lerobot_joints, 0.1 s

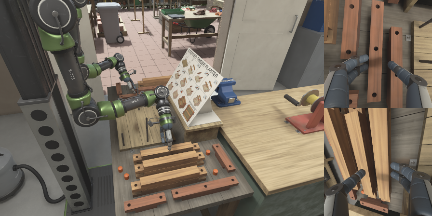R joints -13 -4 97 -58 -103 -86, 428 -279 931, 0 -31 -95, 0 95 -31, 56, tips 0 -37 145, 12 36 147, -12 36 147. L joints 47 -18 105 48 -109 39, 344 316 898, 40 -12 -91, -5 -99 12, 43, tips 0 31 146, 12 -29 146, -12 -29 146. Torso joints 775. Base. Camera 230 -921 1626, 21 78 -59, 97 -25 1
{"right_j1.pos": -12.7, "right_j2.pos": -3.9, "right_j3.pos": 97.1, "right_j4.pos": -57.9, "right_j5.pos": -102.6, "right_j6.pos": -85.7, "right_grip.pos": 45, "right_thumb_x.pos": 0.0, "right_thumb_y.pos": -37.2, "right_thumb_z.pos": 145.4, "right_index_x.pos": 11.5, "right_index_y.pos": 36.3, "right_index_z.pos": 146.8, "right_middle_x.pos": -11.5, "right_middle_y.pos": 36.3, "right_middle_z.pos": 146.8, "left_j1.pos": 47.5, "left_j2.pos": -17.7, "left_j3.pos": 104.8, "left_j4.pos": 47.7, "left_j5.pos": -108.6, "left_j6.pos": 39.3, "left_grip.pos": 34, "left_thumb_x.pos": 0.0, "left_thumb_y.pos": 31.0, "left_thumb_z.pos": 145.5, "left_index_x.pos": 11.5, "left_index_y.pos": -29.4, "left_index_z.pos": 146.2, "left_middle_x.pos": -11.5, "left_middle_y.pos": -29.4, "left_middle_z.pos": 146.2, "t1.pos": 774.9, "forward.pos": 0.0, "left.pos": 0.0, "turn_left.pos": 0.0}

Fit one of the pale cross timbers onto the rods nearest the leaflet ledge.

{"right_j1.pos": -12.8, "right_j2.pos": -3.6, "right_j3.pos": 92.3, "right_j4.pos": -57.0, "right_j5.pos": -100.2, "right_j6.pos": -81.8, "right_grip.pos": 38, "right_thumb_x.pos": 0.0, "right_thumb_y.pos": -32.3, "right_thumb_z.pos": 145.4, "right_index_x.pos": 11.5, "right_index_y.pos": 31.3, "right_index_z.pos": 146.8, "right_middle_x.pos": -11.5, "right_middle_y.pos": 31.3, "right_middle_z.pos": 146.8, "left_j1.pos": 47.5, "left_j2.pos": -17.7, "left_j3.pos": 104.8, "left_j4.pos": 47.7, "left_j5.pos": -108.6, "left_j6.pos": 39.3, "left_grip.pos": 35, "left_thumb_x.pos": 0.0, "left_thumb_y.pos": 31.3, "left_thumb_z.pos": 145.5, "left_index_x.pos": 11.5, "left_index_y.pos": -29.8, "left_index_z.pos": 146.2, "left_middle_x.pos": -11.5, "left_middle_y.pos": -29.8, "left_middle_z.pos": 146.2, "t1.pos": 774.9, "forward.pos": 0.0, "left.pos": 0.0, "turn_left.pos": 0.0}
